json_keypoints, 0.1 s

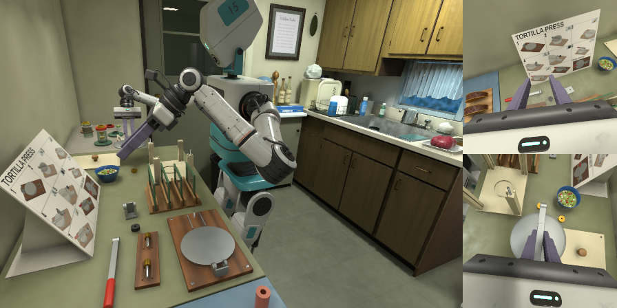R 494 -287 968, 3 52 -85, 100 -2 2, 18. L 515 327 1144, 69 -13 -71, -19 -98 0, 50. Base. Camera 509 1012 1398, -38 -85 -37, -92 39 5
{"right": {"points": [490.4, -349.7, 1070.5, 474.7, -286.7, 967.9, 512.4, -287.5, 968.5]}, "left": {"points": [432.2, 342.9, 1228.7, 508.9, 292.8, 1143.6, 521.9, 361.5, 1143.7]}, "base": [0.0, 0.0, 0.000]}

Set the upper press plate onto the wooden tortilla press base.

{"right": {"points": [512.0, -308.0, 1094.4, 506.4, -243.5, 992.8, 526.6, -244.0, 993.4]}, "left": {"points": [431.9, 343.4, 1228.7, 508.5, 293.2, 1143.7, 521.6, 361.9, 1143.6]}, "base": [-0.1, 0.0, 0.000]}
